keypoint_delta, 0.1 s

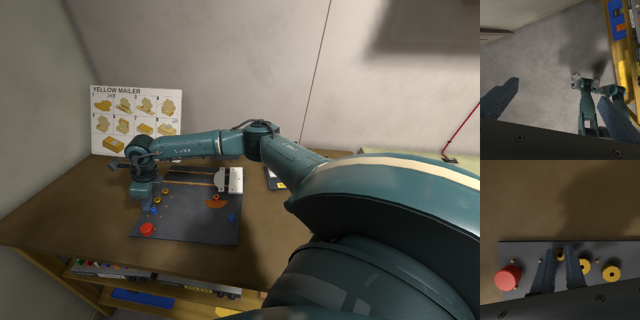R -291 468 391, -21 98 -2, -11 0 99, 14. L -559 141 -150, 0 100 0, 67 0 74, 110. Base. Head -48 37. Camera 499, 0 60 80, 100 0 0

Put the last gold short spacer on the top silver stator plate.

R516472506499500507501500493 L500500500 B500500500
